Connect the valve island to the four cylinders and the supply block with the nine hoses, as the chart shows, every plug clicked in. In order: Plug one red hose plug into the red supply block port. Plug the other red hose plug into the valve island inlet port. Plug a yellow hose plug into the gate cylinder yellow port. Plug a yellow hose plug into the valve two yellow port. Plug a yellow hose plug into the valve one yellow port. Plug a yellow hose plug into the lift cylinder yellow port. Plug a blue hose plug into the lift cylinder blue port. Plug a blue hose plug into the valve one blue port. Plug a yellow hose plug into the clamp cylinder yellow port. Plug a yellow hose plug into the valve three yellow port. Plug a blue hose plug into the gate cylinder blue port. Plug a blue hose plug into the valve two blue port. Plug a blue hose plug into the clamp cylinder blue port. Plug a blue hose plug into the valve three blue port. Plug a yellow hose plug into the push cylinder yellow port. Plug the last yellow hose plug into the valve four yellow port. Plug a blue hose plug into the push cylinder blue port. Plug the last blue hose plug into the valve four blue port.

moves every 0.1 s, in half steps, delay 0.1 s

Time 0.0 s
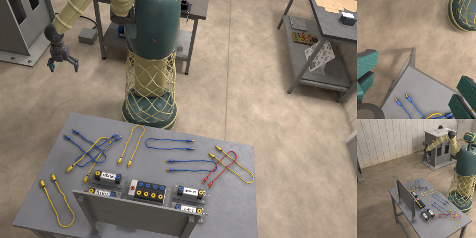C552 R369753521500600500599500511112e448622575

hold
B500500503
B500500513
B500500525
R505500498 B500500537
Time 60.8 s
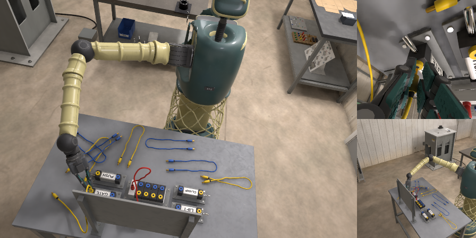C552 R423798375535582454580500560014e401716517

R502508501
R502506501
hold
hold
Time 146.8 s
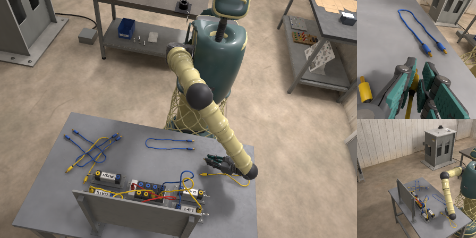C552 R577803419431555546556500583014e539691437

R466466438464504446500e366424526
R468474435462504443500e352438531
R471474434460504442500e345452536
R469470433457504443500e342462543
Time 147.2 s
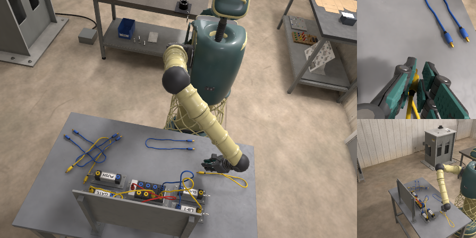C552 R570797405462588527558500581014e509677443

R466468434457504443500e341476550
R465466431459504444500e339492553
R469466433459502444500
R471468434459502444500
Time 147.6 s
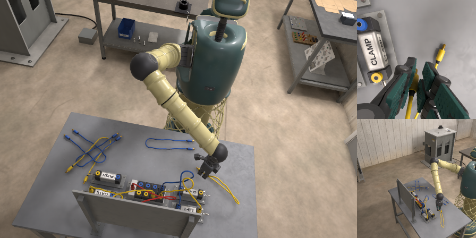C552 R563790390503600498560500580014e476675453

R474474440463504450500
R479480449468504457500
R486486461476502468500e426536527
R490492475482502478500e448530519
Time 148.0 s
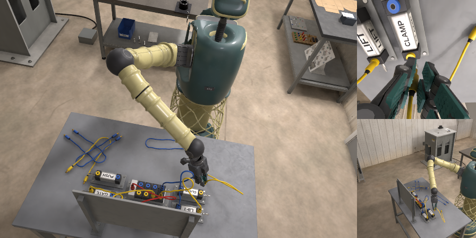C552 R558785379533591475561499579014e455681462

R496496487490502488500
R498500495496500496500
R501500498
hold
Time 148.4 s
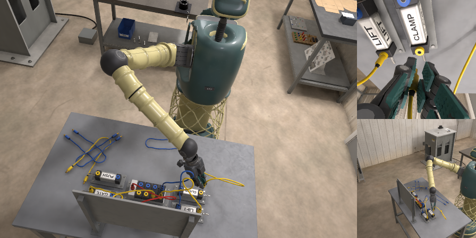C552 R557785377538588471562500579014e451683463

hold
R503500499
hold
R502512501499500497500
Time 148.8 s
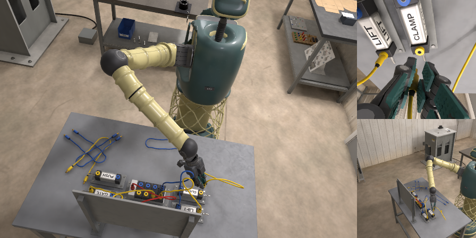C552 R558785377538588471562500579014e452683463

R502528501497500496500
R502538501
R502538501
R502534501e503516490
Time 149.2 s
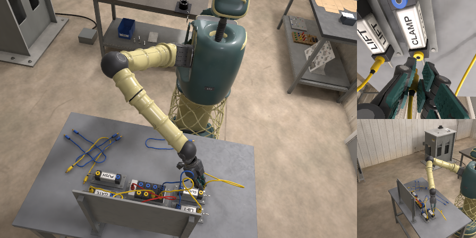C552 R558792377539587470562499579014e453685461

R499528502
R499522502
R500516500
R502512501
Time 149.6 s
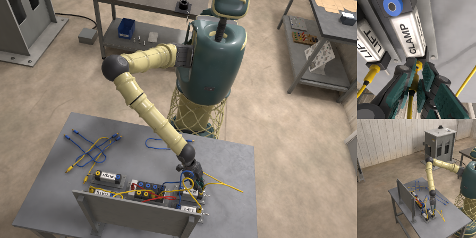C552 R558797377539587470562500579014e453688459

R502510501
R500506500
hold
hold
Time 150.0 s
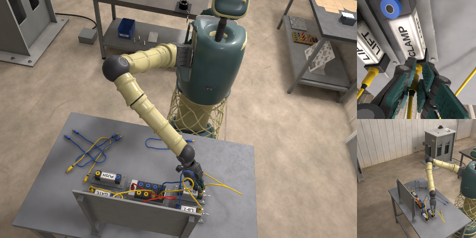C552 R558799377539587470562500579014e453688459

hold
hold
hold
hold
R502514501
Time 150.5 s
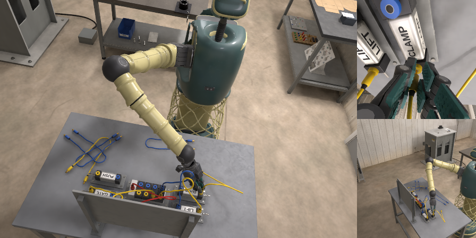C552 R558799377539587470562500579014e453688459

R502524501
R503528499
R500528500
R500528500
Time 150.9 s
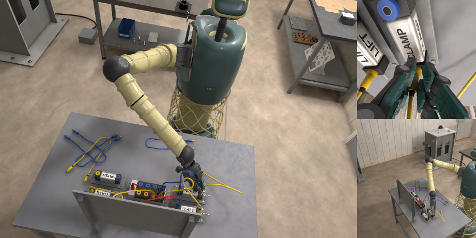C552 R558801377540586469562500579014e454689458

R502518501
R502512501
R502506501
R502502501e500508496
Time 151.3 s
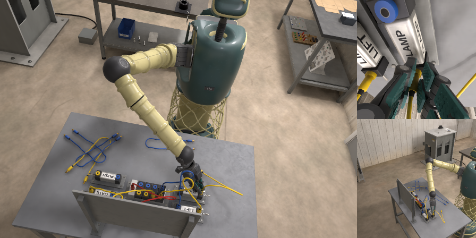C552 R558801377540586469562500579014e454688458

R502500501
R500500500
hold
hold
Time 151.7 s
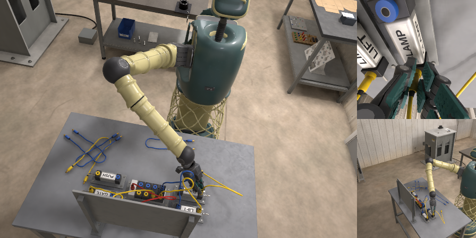C552 R558801377539587470562500579014e454689458

R500500500500500500511
hold
hold
hold
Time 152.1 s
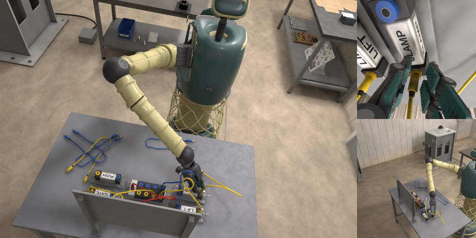C552 R558801377539587470562500579025e454689458

R496484504
R487456513
R482440527507502508500
R490442542520502523500
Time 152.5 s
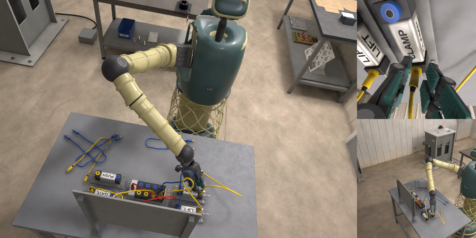C552 R555796379539587470562500579025e451685462

R505466547532504539500e564442489
R518494549540506549500e604450463
R524514550545506554500e633464446
R527518549546506555500e644478441
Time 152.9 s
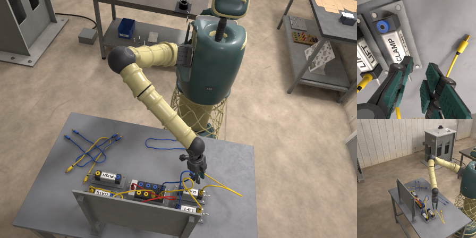C552 R557790390510599492565500576025e470674457

R528516552547506553500e646494441
R528512552549506554500e645510443
R527512554549504554500e643526447
R528510552550504552500e639538451
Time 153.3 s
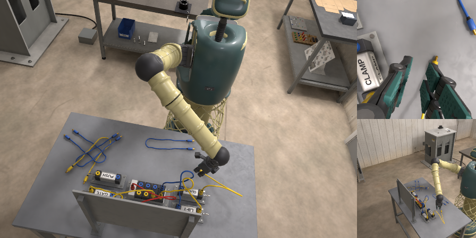C552 R562793401473592526569500573025e500675445

R526512551550506552500e633554455
R522516545549506549500e624570457
R519524530546506546517e621576465
R511530510543508539500e617576472
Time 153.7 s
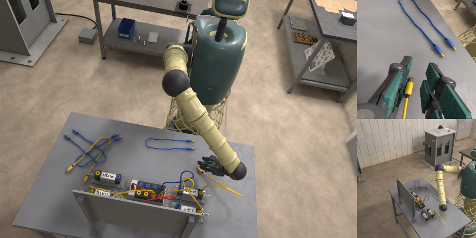C552 R567795411446562557572499570025e527688437

R505532494534508531500e588576477
R500530482523508521500
R495522479513506513500
R495512488
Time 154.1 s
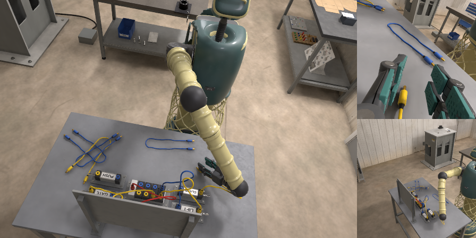C552 R568801408440537571576499564042e539703432

R499504497501500503500
hold
R500500500500500500500
hold
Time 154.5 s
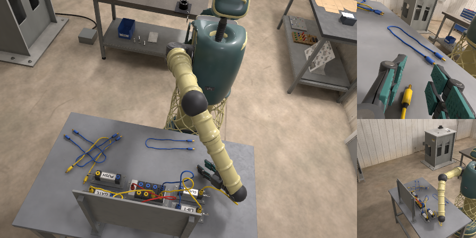C552 R567802407440534572577500564042e540704432

hold
hold
R500516500500506500489
R501534498500510500500
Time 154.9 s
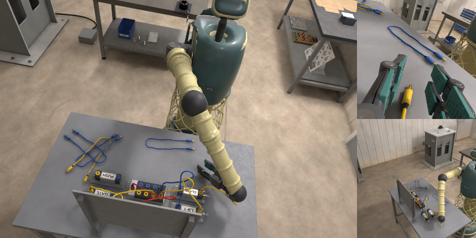C552 R567804407441535573578500563040e539705432

R499540497502508501500
R500534500
R501524503
R502516501
